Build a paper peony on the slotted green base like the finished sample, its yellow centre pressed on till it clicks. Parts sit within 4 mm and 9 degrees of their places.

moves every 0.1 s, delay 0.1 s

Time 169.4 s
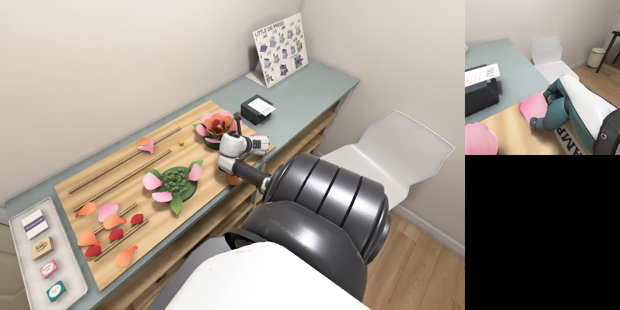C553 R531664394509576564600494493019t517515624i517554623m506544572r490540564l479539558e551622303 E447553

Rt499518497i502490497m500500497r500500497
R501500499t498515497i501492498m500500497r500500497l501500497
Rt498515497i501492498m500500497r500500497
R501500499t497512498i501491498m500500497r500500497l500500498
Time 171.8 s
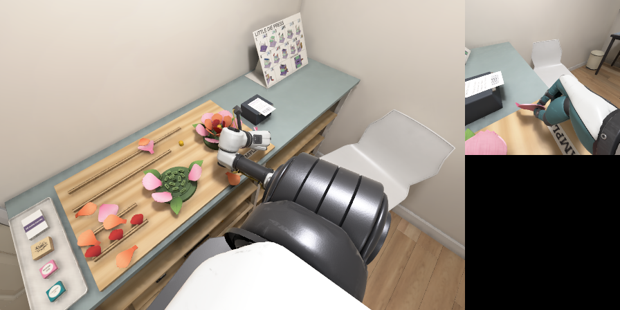C553 R532656394510576564600493493000t517530624i518544623m506545564r490543556l478542552e554620305 E447553

R499496499
R500491499
R500482499
R499470500
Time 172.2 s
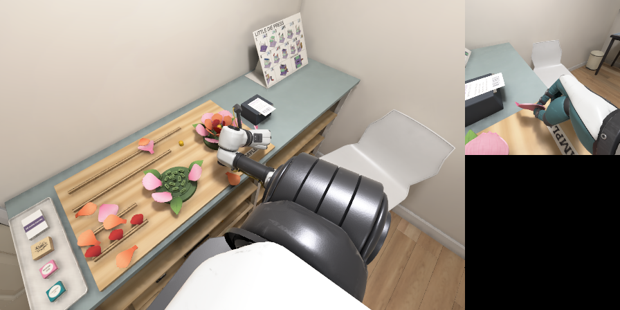C553 R532653394510576564600493493000t517530624i518544623m506545564r490543556l478542552e555618306 E447553

R499463499
R499462499
R499467499
R499479500
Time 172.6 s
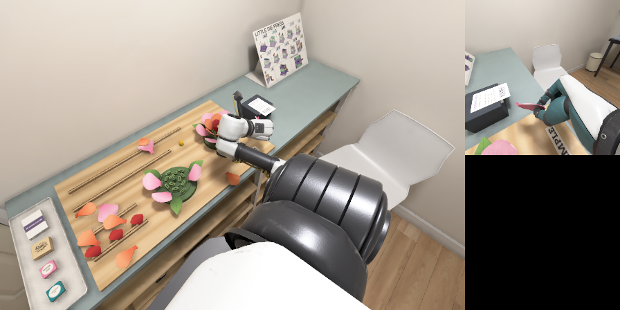C553 R532639394510576564600493493000t517530624i518544623m506545564r490543556l478542552e560612312 E447553

R499491500
hold
hold
R490498513496500506500
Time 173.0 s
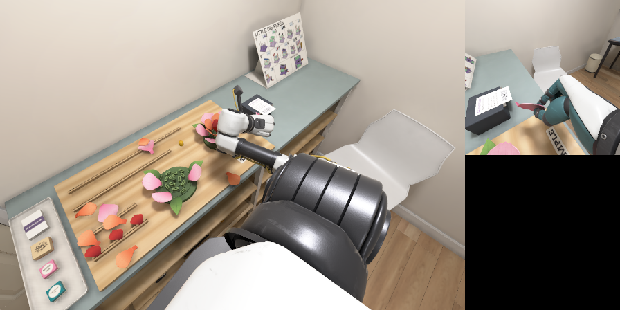C553 R532637394510576564600493493000t517530624i518543623m506545564r490543556l478542552e561611313 E447553

R482497527490499512500
R476492537484500517500t503507498i501494497
R473487538480501521500t503509498i501493497
R474483535479502523500t503511497i501491496m500500499
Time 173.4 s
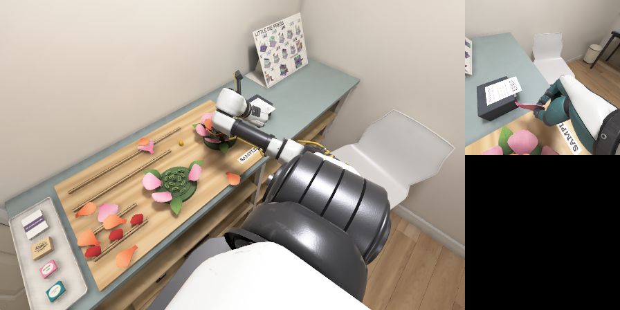C553 R523635406492588548599514492000t518530624i519543623m506545564r490543556l478542552e553605326 E447553

R477481529480501524500t503513497i501489495l501500499
R482482521482501523500t504514496i502488494
R486483514485501519500t504516495i502487493
R492489507491501512500i502489494
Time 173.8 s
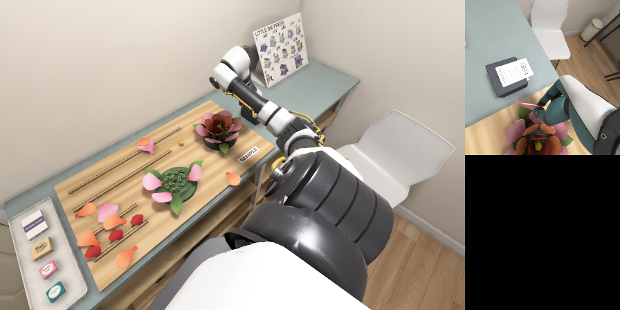C553 R514629415465590525590540483000t518530624i518542622m506545563r490543556l478542551e544594337 E447553

hold
Rt503514496i501491496
Rt502508498i501495498r500500499
R500498498t501506498i500496498
